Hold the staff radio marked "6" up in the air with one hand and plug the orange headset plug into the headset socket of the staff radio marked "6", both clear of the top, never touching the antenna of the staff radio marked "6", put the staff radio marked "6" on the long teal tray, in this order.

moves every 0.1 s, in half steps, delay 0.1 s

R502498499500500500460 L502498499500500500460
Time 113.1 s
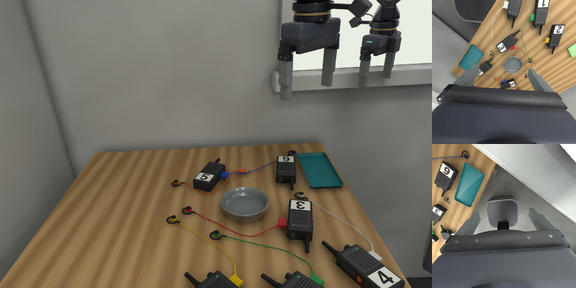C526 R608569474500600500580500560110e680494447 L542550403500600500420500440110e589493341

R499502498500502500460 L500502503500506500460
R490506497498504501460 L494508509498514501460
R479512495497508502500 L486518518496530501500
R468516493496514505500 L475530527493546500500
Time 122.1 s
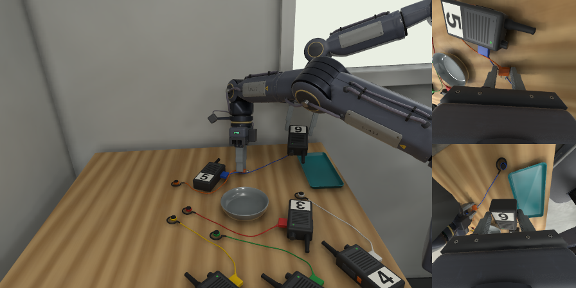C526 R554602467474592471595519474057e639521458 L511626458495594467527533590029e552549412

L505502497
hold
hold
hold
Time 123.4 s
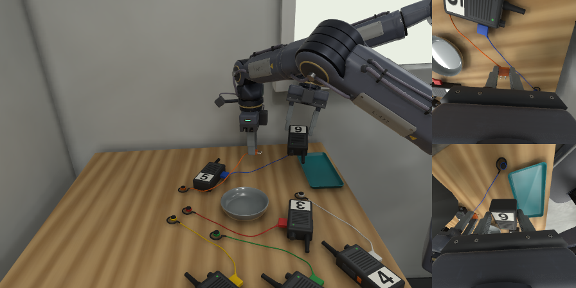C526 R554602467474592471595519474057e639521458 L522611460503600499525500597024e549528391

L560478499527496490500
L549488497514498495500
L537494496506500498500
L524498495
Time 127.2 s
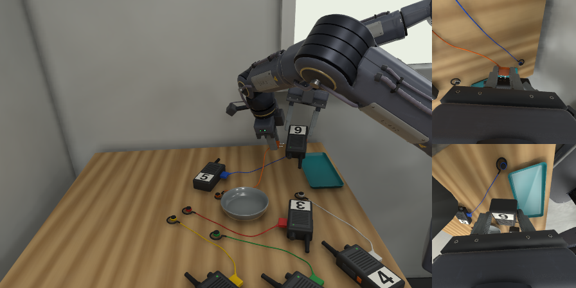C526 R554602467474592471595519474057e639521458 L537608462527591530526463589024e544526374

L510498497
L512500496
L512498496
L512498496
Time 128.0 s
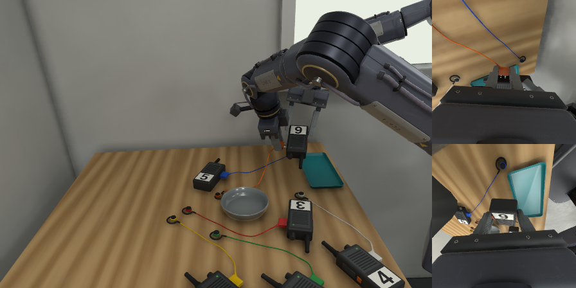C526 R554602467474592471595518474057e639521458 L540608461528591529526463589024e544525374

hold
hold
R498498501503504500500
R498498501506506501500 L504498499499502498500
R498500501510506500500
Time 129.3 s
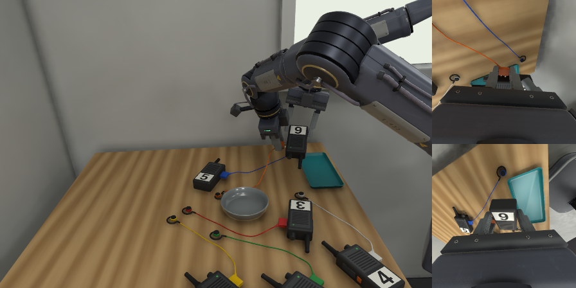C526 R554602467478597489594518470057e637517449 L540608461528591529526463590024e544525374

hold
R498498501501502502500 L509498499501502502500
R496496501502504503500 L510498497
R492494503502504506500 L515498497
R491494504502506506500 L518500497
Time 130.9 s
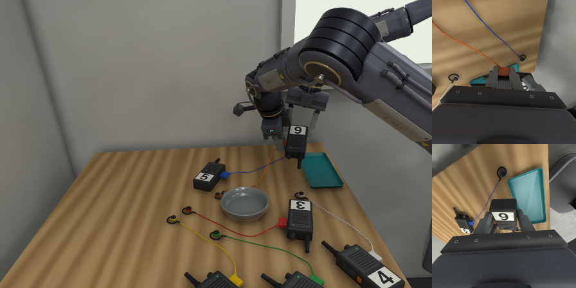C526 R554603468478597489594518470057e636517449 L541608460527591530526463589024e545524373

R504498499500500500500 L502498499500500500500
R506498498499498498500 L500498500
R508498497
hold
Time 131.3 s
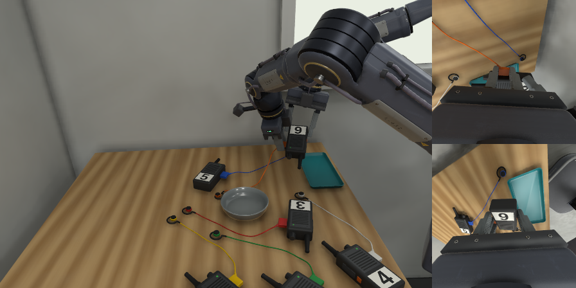C526 R554602468478597489594518470057e636517449 L541608461528591530526463589024e545524373

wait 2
R503498498 L500498500500500500512
R503498498500500500500
L503498500
L503498500500500500500
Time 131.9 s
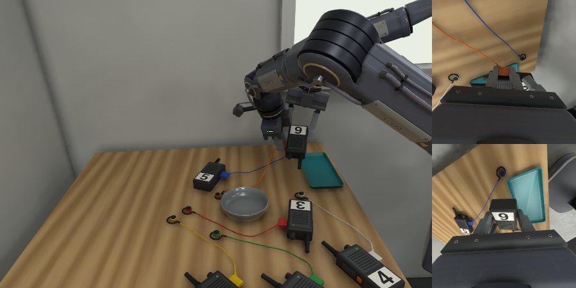C526 R554603467478597489594518470057e636517449 L542608461528591530527463589024e545524373

R503496500
R503496500498500501500 L500498500
L496490498
L488482496
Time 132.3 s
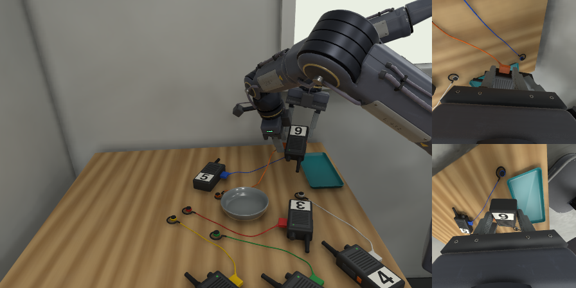C526 R554603467478597489594518470056e636517449 L541608461528591530526462589036e545524373

L475468493
R504496499500498500500 L460456489
R510498497499496498500 L445448478
R519500496497490495500 L437448466
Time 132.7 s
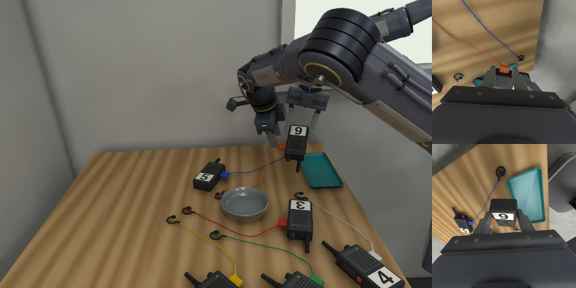C526 R554603467478597488594518470056e637517449 L536602459528591530526463589036e545523372

R534502496493482493500 L432454455
R545502495490476490500 L431460451
R550510494489474488500 L447470459
R547520491489476488500 L466480473
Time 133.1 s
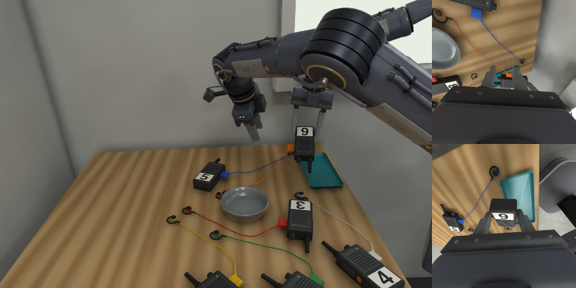C526 R559603467483597483597513479056e638517452 L523594452528591530526462589036e544523367

R537526493491482491500 L482490486
R524526495495488496500
R513520498
R506516498
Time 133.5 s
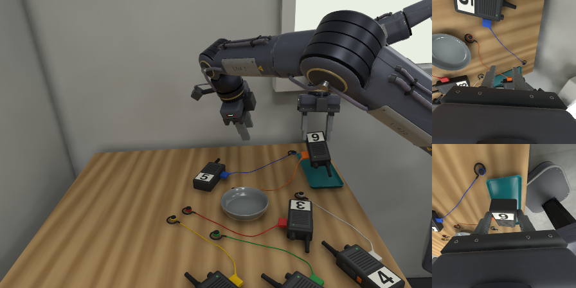C526 R567608465494597475600505494056e639519455 L516590447528591530527462589036e544524366

hold
hold
R503498500
hold
R503498500499500498500
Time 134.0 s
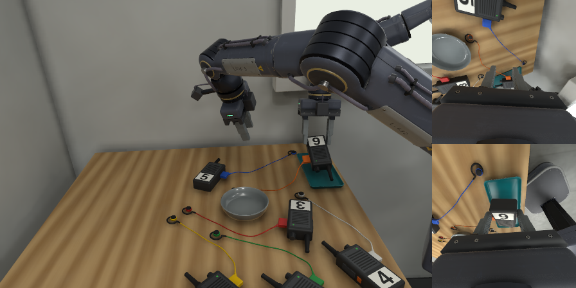C526 R568611465494597475600505495056e638520456 L516590447528591530526463589036e544524366

R500498497497502492500
R498498497496504488500
R494502495496504483500
R494506495494506482500
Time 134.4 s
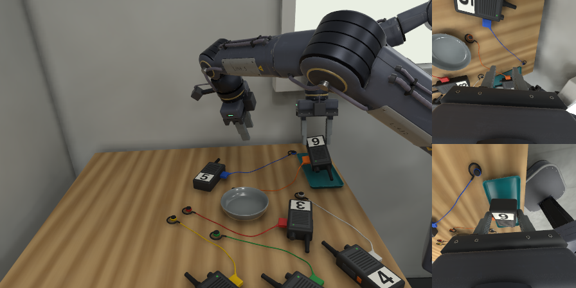C526 R567611465500596473600498493056e636522456 L516590447528591530526463589036e544524366

R497510495495504486500
R499512498
R504514502499500506500
R507514503502500513500
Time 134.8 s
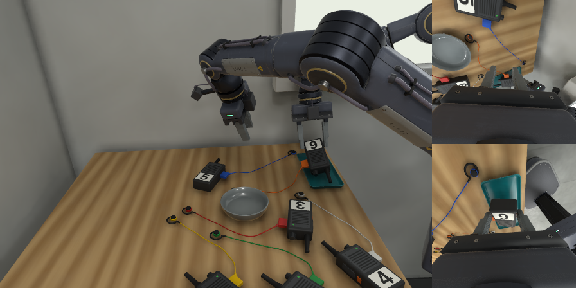C526 R566614464507595471599490491056e631529455 L516590447528591530526463589036e544524366

R508516504504500517500
R508518501504500517500
R508518501503500515500
R508518501504500512500
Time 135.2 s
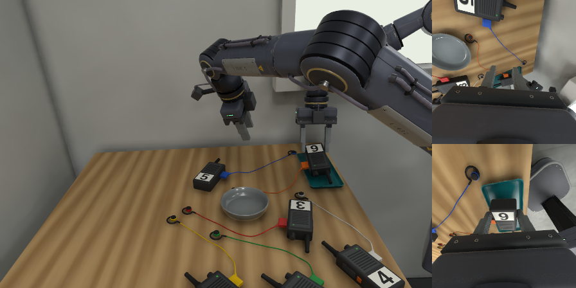C526 R567617465495596472600502491056e635525457 L516590447528591530526462589036e544524366

R507518503504502509500
R506514501503502505500
R504512499502502503500
R504510499
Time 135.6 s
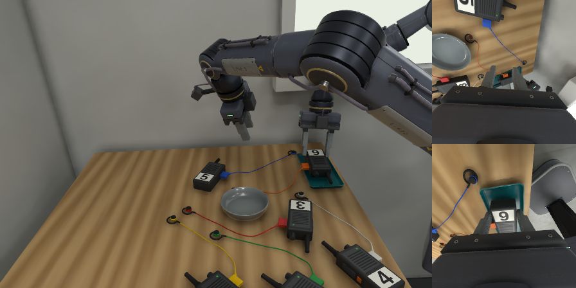C526 R568621465490596475599508490055e637523458 L516590447528591530526462589036e544524366

R503504500501502502500
hold
hold
R503504500500500497510
R502504499501500494500
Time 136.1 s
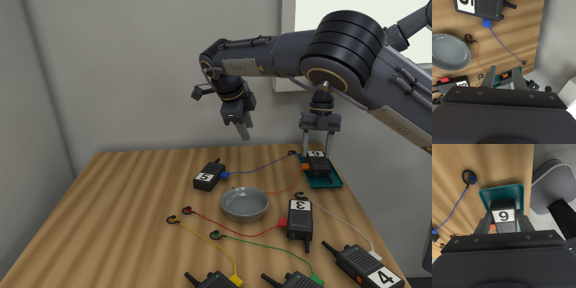C526 R568622465489596475599509489055e637523458 L516590447528591530526462589036e544524366

hold
R503504500
hold
R503502500
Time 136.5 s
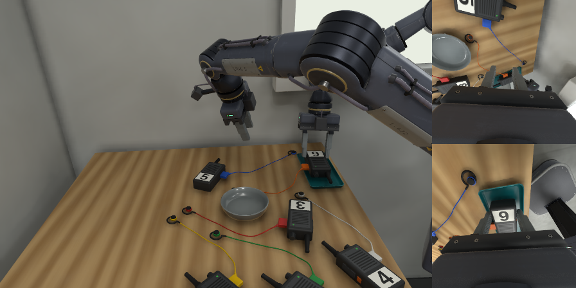C526 R568622465492596475599506489055e636524457 L516590447528591530526462589036e544524366

R503496500
R502482499
R503466498
R503450498
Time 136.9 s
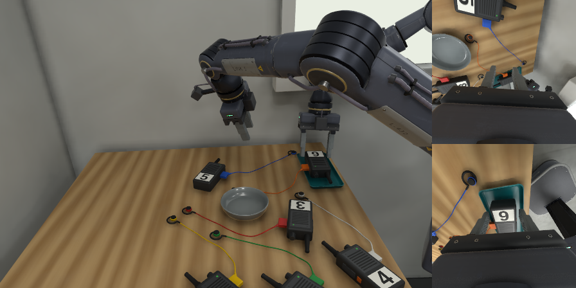C526 R568622465492597475599506489065e636523457 L516590447528591530526463589036e544524366

R502432499
R503420500
R503418500
R502426499
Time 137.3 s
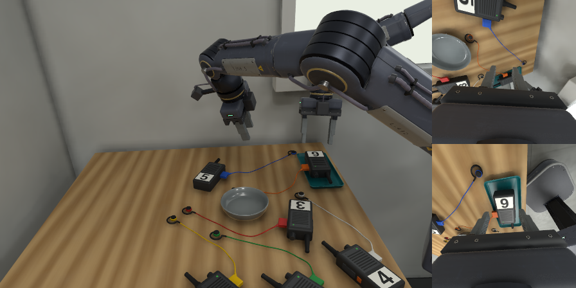C526 R568608465491597475599506489065e640518455 L516590447528591530526462589036e544524366

R502442499
R504460499
R504480499
hold
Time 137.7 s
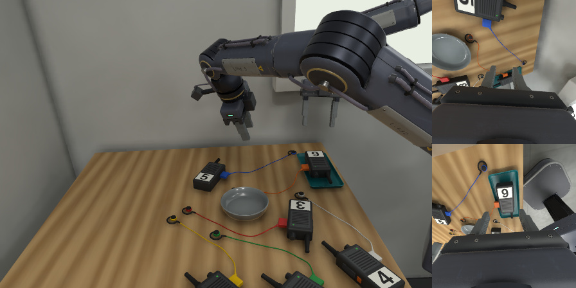C526 R568596465491597475599506489065e643514453 L516590447528591530526462589036e544524366

hold
hold
hold
hold
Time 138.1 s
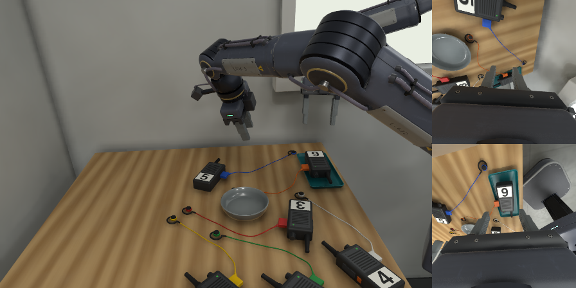C526 R568595465491597475599506489065e643513453 L516590447528591530526462589036e544524366

hold
hold
hold
hold
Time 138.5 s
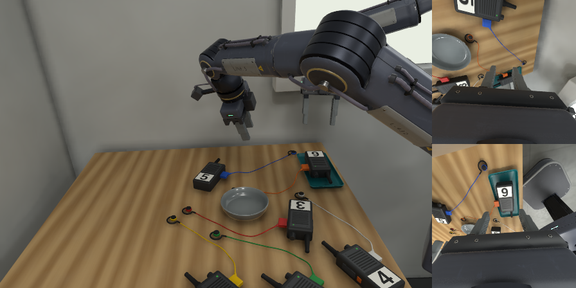C526 R568595465491597475599506489065e643514453 L516590447528591530526462589036e544524366

done
